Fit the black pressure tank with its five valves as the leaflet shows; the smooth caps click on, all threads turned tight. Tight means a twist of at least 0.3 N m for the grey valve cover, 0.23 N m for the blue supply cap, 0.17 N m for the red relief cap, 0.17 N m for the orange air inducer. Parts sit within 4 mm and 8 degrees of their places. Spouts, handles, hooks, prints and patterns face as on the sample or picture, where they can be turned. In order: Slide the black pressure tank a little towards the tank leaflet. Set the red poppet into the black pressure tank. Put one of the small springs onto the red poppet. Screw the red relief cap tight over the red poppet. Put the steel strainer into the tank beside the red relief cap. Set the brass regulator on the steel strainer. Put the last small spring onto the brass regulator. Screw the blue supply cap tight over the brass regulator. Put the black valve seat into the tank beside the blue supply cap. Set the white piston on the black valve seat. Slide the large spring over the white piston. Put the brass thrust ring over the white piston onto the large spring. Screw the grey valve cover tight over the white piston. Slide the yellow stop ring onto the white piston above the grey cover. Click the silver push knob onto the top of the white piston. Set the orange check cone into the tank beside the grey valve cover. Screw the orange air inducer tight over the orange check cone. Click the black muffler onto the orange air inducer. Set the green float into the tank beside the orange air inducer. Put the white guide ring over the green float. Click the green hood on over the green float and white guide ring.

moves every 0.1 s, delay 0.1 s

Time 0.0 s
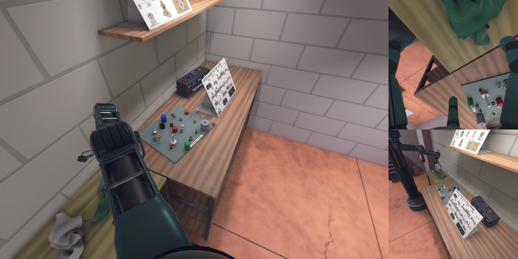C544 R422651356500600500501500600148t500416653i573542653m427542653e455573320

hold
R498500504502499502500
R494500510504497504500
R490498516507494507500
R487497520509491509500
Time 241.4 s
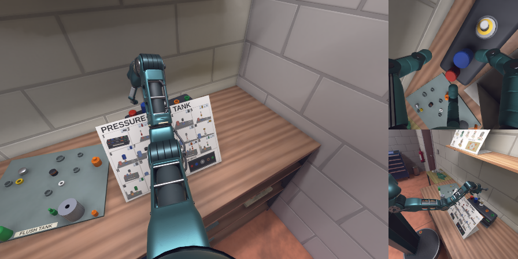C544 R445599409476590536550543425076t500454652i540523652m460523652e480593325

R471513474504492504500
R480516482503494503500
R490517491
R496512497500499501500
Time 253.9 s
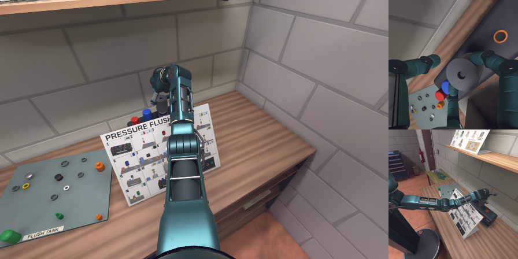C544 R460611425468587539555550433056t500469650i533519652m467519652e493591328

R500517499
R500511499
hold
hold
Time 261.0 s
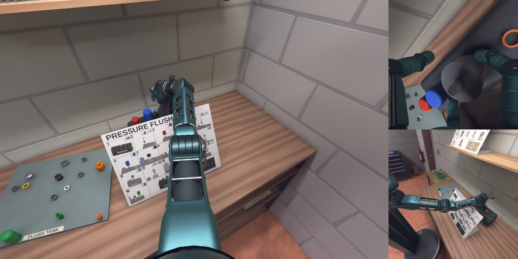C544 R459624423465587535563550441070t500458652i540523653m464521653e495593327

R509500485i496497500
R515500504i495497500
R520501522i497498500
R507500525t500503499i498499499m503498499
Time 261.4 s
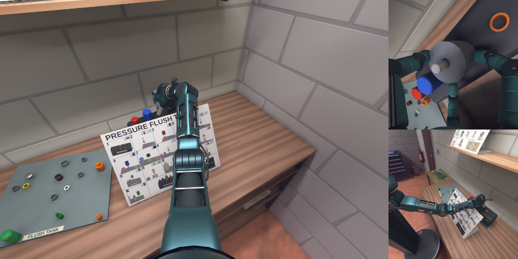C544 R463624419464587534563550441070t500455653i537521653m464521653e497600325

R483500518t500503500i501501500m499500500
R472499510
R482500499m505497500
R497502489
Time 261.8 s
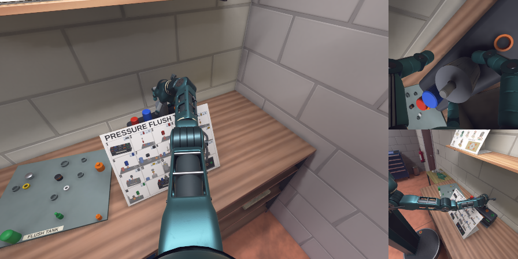C544 R458624427464587534563550440070t500458652i536521652m461523653e493584331

R507502483
R509501479
R507501479i497498500
R511500494i496498499
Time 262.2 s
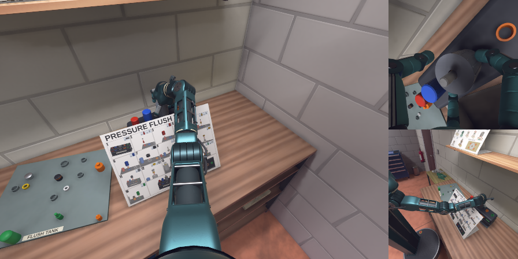C544 R460624420464587535563550440070t500458652i540523653m464521653e494598325

R519500515i496497499
R516500525
R496500522i500500501
R474499515i501500501
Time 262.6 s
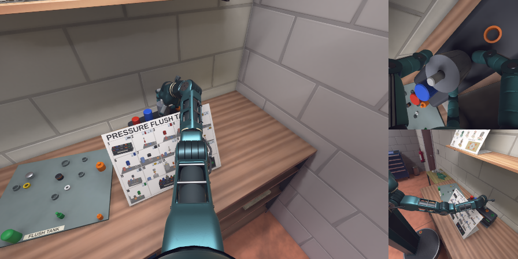C544 R465625424464587534563550440070t500457653i536521652m461523653e497589329

R475500505
R490501493
R503502485
R509500481
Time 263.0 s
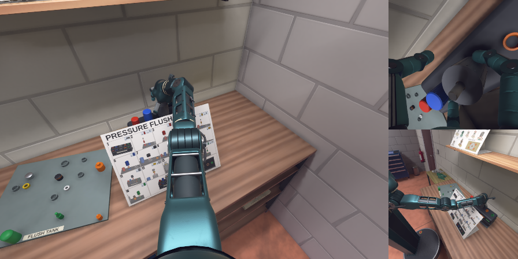C544 R458624425464587535563550440069t500458653i537522653m463521653e494589329

R508500479i497498499
R508501483
R514500502i495497499
R521501521i496498499
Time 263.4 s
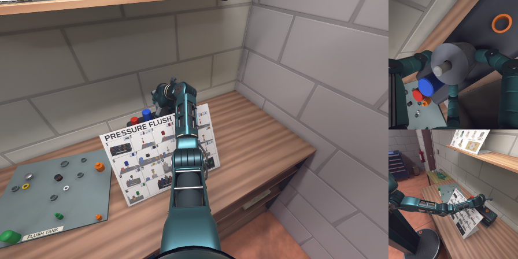C544 R461624418464586535563550440070t500457653i539522653m464521653e495602324

R510500525i499499500
R487500519t500504499i501500500
R471499512t500502500m502499500
R479500502
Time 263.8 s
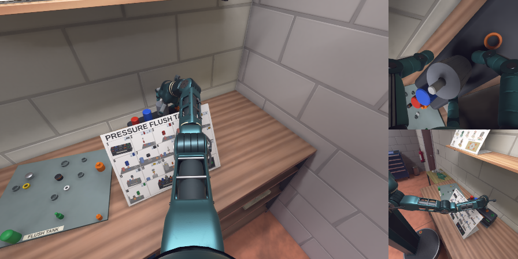C544 R460624426463587534563550440070t500458652i536521652m459524653e493584331

R495501491t500499500m505497499
R507502483m501499500
R509501480
R507501479
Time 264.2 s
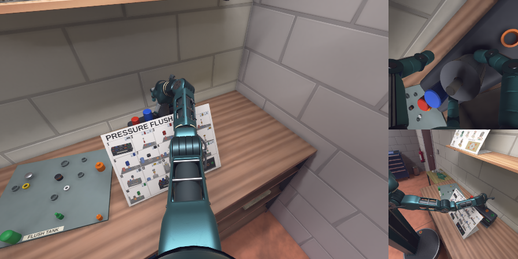C544 R459624423465587535563550441069t500458652i539522653m464521652e495594327

R504500489
R503500508i496498500
R503499517t500501500i496498500
R503499513i496498500
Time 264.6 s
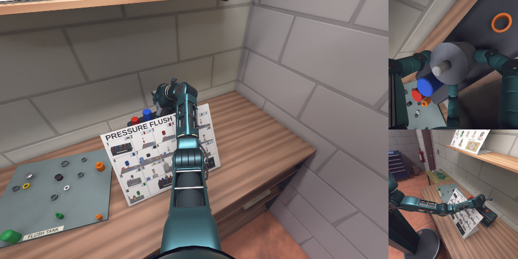C544 R462625421464587535563550440069t500457652i538522653m463521653e496596327

R502500504i499499500
Ri501500500
hold
hold
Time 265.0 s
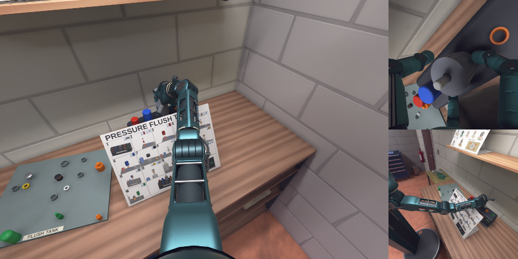C544 R462624423464587535563550440067t500458652i536521653m463521653e496594327

R492501509
R486501514
R490499503
R500500488
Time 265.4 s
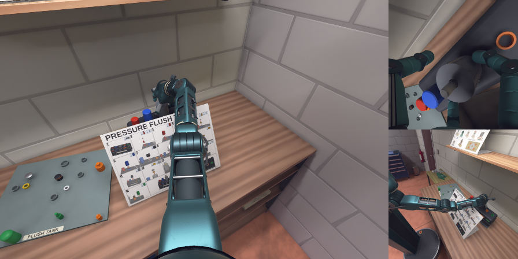C544 R459625426464587534563550440068t500458652i536521653m463521653e494587329

R507501480
R508500478
R513500490i497498499
R519500511i496498499
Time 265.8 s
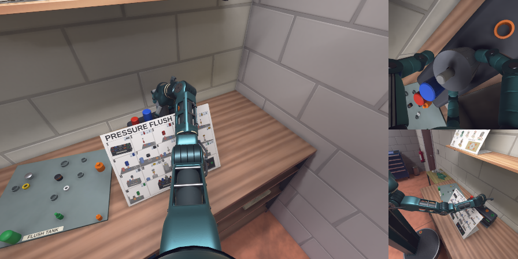C544 R461625419464587535563550440070t500458652i540523653m463521653e495600325

R509500523
R486500522i499500500
R476499508
R488499494
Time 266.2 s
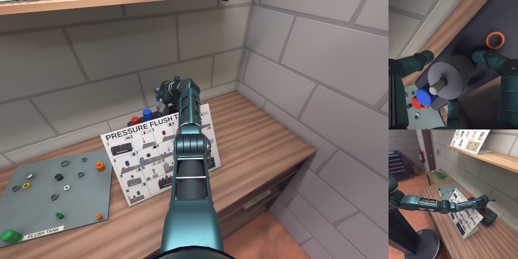C544 R462625425464587534563550440071t500457652i536521652m460523653e496588329

R501501484i501500500
R507501480
R510501482
R517501500i496498500
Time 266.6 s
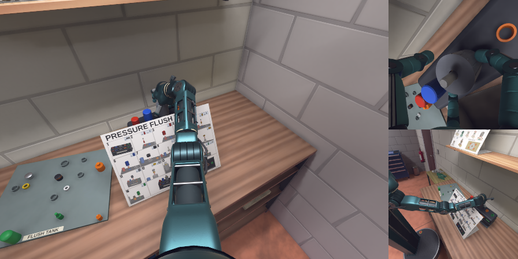C544 R460625421464587535563550441071t500458652i540523653m463521653e495598325

R517499519
R498499524i499499500
R478500515t500503500
R480500501t500501500
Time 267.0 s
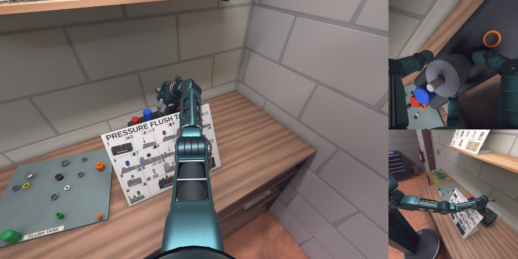C544 R464625425464587534563550440071t500457652i536521652m460523653e497590329

R495500489m504498499
R505501481m501499500
R508501478
R513500490
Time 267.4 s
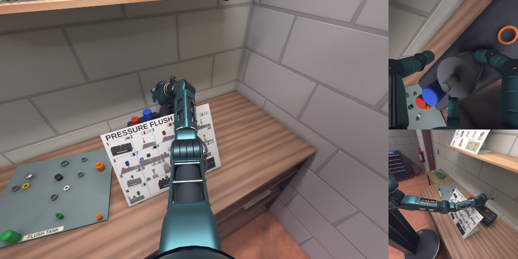C544 R460625422464587535563550440070t500458653i539523653m464521652e495596326

R520500511i496498500
R510499523i498499500
R487500521
R476500509
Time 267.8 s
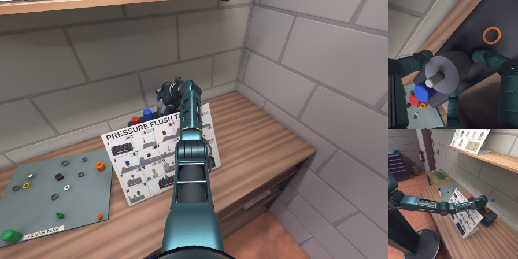C544 R464625424464587534563550440070t500457653i536521653m461523653e496588329

R486500495
R500501485
R507500480
R510500481
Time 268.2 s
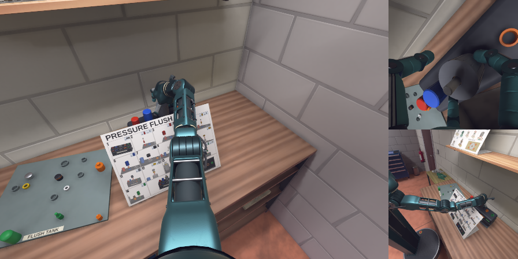C544 R460625422465587535563550440070t500458653i539523653m463521653e495598325

R516501498
R519500516i497498499
R509498515i499500500
R494497504
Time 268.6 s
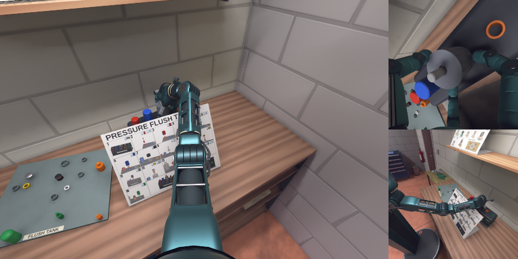C544 R465625422464587535563550441070t500455653i537521653m463521653e498596327

R490498498
R494498498
hold
hold
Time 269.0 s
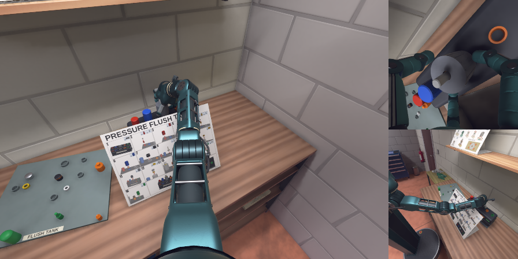C544 R462624422464587535563550440068t500458653i537521653m463521653e496595327

hold
hold
R500500501500493500500t500505500i495497500m505497500
R500500501500486500500
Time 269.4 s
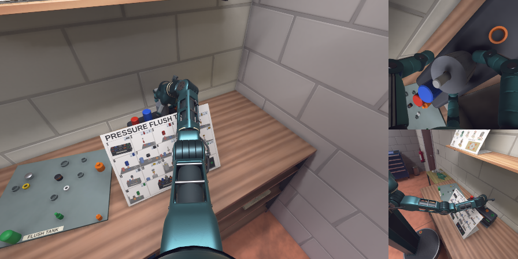C544 R462624422464587535563550440068t500458653i537521653m463521653e496595327

R501499501500489500500t500505500m505497500
R501499500500495500500t500505500i495497500m502499500
Rt500505500i495497500m501500500
Rt500502499i497498499m505497498
